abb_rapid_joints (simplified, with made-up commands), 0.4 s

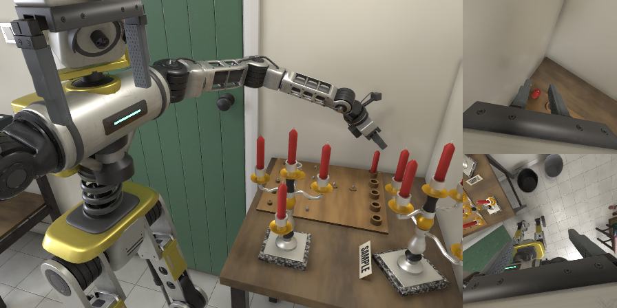R joints 164 40 -116 98 -33 109 -125, 286 -187 533, 0 0 -100, 0 -100 0, 110. L joints 71 70 -86 62 -115 37 39, 556 629 133, 58 35 -73, 52 -85 0, 35. Torso joints 456. Base. Camera 571 -433 648, -41 77 -50, 89 45 -3
T_ROB_R: MoveAbsJ [164.0,39.9,-115.5,97.9,-33.0,109.3,-124.8], v10, fine, tool0;
T_ROB_R: g_MoveTo 110.0;
T_ROB_L: MoveAbsJ [70.8,70.1,-86.2,62.0,-115.2,36.6,38.7], v10, fine, tool0;
T_ROB_L: g_MoveTo 34.9;
Set_torso [455.9];
Set_base [0.0,0.0,0.0];

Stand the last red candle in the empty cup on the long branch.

T_ROB_L: MoveAbsJ [67.2,67.9,-86.7,58.9,-115.7,32.6,40.1], v80, fine, tool0;
Set_base [-0.1,0.0,0.0];
